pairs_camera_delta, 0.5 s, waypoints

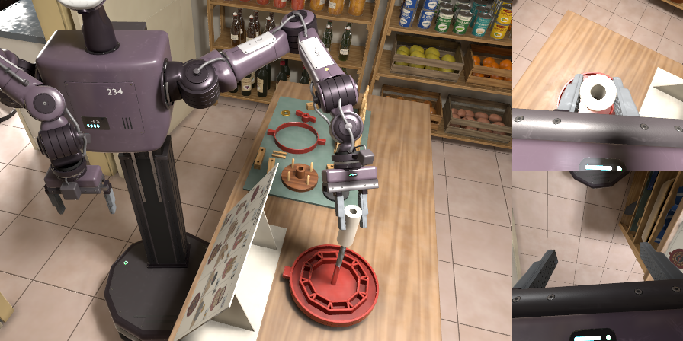R -403 89 988, -2 72 70, 100 0 3, 110. L 210 115 907, 8 100 4, -99 8 -11, 37. Base. Camera 1856, 2 -72 -70

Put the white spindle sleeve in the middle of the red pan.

R: position x=+0 y=+0 z=+0 rotation rx=-0.1 ry=+0.0 rz=+0.0 | L: position x=-2 y=+90 z=+87 rotation rx=+0.1 ry=+0.0 rz=+0.1 grip=-10 | base forward=+0 left=+0 turn_left=+0.0
